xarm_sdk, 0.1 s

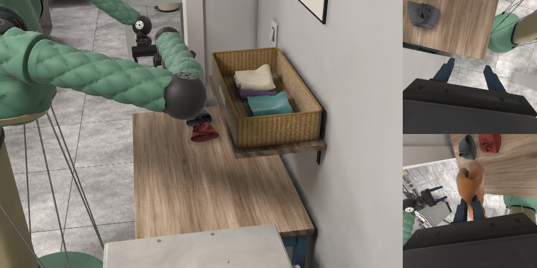R 557 162 1109, -2 56 -83, 2 -83 -56, 13. L 477 514 961, 1 -42 -91, -100 -1 0, 68. Base. Camera 495 -1550 1871, 9 85 -52, 99 -12 -3
right.set_servo_cartesian([557.1, 162.3, 1108.7, -146.0, 0.2, 1.8])
right.set_gripper_position(97)
left.set_servo_cartesian([476.8, 514.0, 960.5, -179.8, -25.0, -89.4])
left.set_gripper_position(529)
base.move(0.0, 0.0, 0.0)

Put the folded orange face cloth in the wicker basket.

right.set_servo_cartesian([568.0, 128.0, 1145.4, -146.0, 0.4, 1.9])
right.set_gripper_position(50)
left.set_servo_cartesian([476.7, 513.9, 960.2, -179.9, -25.0, -89.4])
left.set_gripper_position(560)
base.move(0.0, -0.1, 0.0)
